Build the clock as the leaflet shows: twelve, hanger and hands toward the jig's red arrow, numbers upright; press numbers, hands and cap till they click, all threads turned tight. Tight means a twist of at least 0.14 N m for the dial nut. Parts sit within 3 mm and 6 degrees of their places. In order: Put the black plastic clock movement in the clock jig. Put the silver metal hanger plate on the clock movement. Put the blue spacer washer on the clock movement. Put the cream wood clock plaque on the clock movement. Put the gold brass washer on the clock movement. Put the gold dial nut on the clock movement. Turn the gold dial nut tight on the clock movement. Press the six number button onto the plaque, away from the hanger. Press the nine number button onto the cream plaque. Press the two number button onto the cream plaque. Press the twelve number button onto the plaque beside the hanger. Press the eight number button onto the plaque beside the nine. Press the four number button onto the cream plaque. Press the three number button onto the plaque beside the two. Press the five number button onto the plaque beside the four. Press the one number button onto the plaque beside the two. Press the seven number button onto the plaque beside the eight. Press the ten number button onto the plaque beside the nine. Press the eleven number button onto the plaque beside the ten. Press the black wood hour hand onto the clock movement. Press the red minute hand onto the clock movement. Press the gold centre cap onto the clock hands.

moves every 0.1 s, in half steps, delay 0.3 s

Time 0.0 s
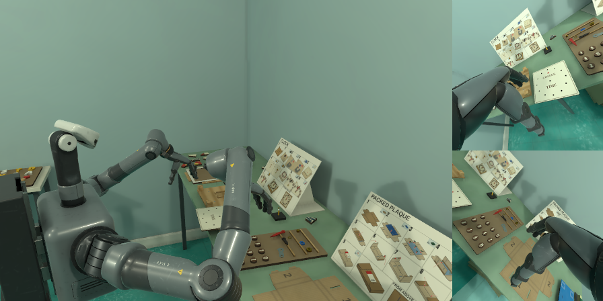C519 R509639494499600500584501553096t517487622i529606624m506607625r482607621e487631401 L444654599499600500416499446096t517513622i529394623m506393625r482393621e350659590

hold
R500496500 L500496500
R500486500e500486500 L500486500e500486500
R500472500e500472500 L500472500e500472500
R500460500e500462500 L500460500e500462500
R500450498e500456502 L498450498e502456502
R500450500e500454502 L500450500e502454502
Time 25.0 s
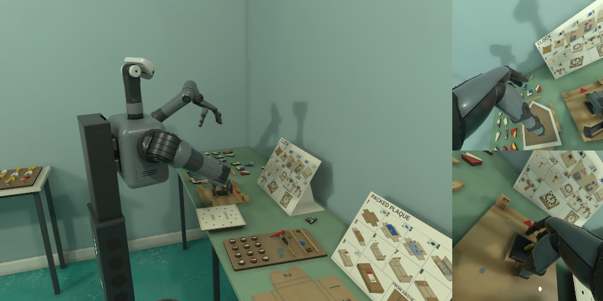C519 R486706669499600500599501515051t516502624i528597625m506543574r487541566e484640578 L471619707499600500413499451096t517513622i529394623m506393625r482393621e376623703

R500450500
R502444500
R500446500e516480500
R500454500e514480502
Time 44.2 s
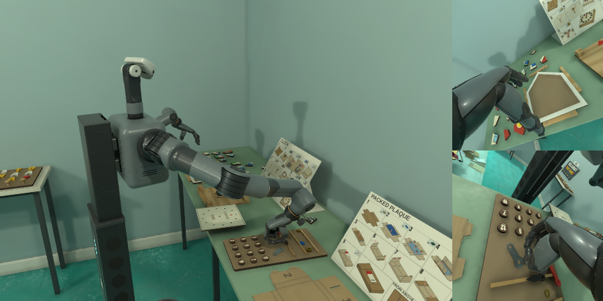C519 R539699545500600500404500527000t517539607i524550609m506544574r487540566e498613499 L435660743500600500409500459096t517513622i529394623m506393625r482393621e347642683

R509536495500526502500t500502499m500500497
R506562497500516500500r500501498 L502500500
R504566499500506500500 L500500502
R500552502
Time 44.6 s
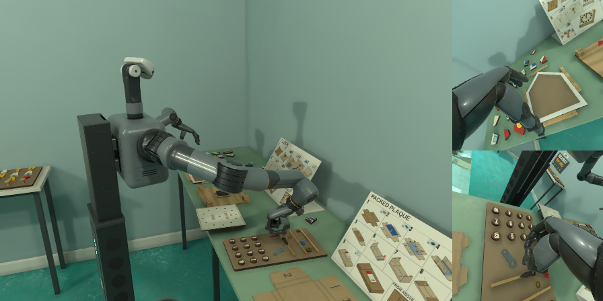C519 R541695544500600500410500544000t517539607i524550609m506544570r487540563e496611496 L435660743500600500409500459096t517513622i529394623m506393625r482393621e347642683

R498536500
R500518498
hold
R500500500
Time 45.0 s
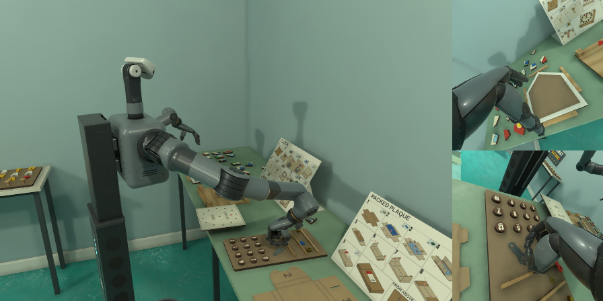C519 R541706544499600500411500546000t517539607i524550609m506544569r487541562e497617500 L435660743500600500409500459096t517513622i529394623m506393625r482393621e347642683

hold
R500502500
R500506500
R498510500
R500510500
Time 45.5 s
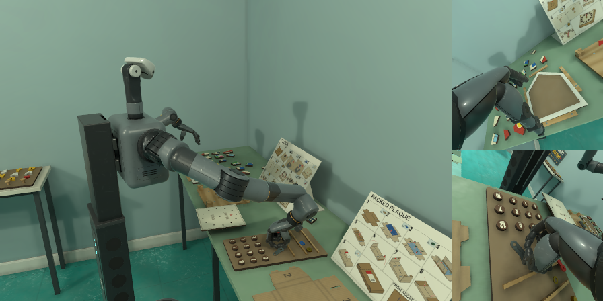C519 R541707544500600500411500546000t517539607i524550609m506544569r487541562e497618500 L435660743500600500409500459096t517513622i529394623m506393625r482393621e347642683

R500510500
R500510500
R500512500502500500500
R500512500
